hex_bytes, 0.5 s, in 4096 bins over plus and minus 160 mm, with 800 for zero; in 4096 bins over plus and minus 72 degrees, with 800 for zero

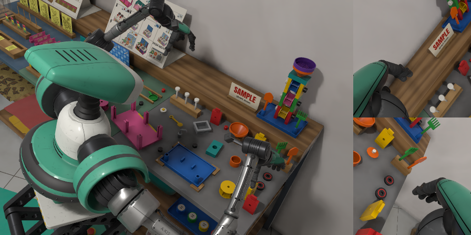R 375 901 732, 12 99 -12, 66 1 76, 96, tips 15 -12 123, 21 106 124, 4 106 125, -13 107 122, -28 104 102. L 84 735 1188, 0 100 0, -87 0 -49, 96, tips 15 12 123, 23 -106 124, 6 -106 125, -10 -40 69, -21 -39 63. Base. Camera 1079, 7 67 73, 99 -10 0

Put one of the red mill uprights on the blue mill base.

8008008008008008000008008008008008008008008008008008008008008008009086AC9AF80080078F40F80373181780D8F68107FE8CA8007FA7F77CD7F88087F3800800800
